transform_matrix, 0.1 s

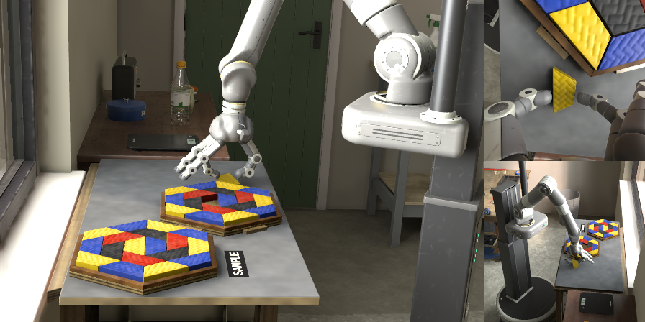R 479 69 871, 4 3 -100, 76 65 5, 41, tips 0 -34 158, 30 125 157, 0 31 160, -30 125 157. Base. Camera -270 1809 1465, 36 -89 -28, -92 -39 5
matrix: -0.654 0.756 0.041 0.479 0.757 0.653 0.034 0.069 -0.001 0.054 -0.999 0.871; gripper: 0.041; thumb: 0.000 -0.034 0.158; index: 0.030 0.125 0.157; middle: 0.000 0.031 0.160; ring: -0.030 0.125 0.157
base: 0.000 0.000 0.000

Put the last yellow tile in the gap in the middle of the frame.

matrix: -0.654 0.756 0.044 0.479 0.757 0.653 0.033 0.069 -0.003 0.055 -0.998 0.866; gripper: 0.031; thumb: 0.000 -0.028 0.158; middle: 0.000 0.027 0.160; ring: -0.030 0.125 0.156
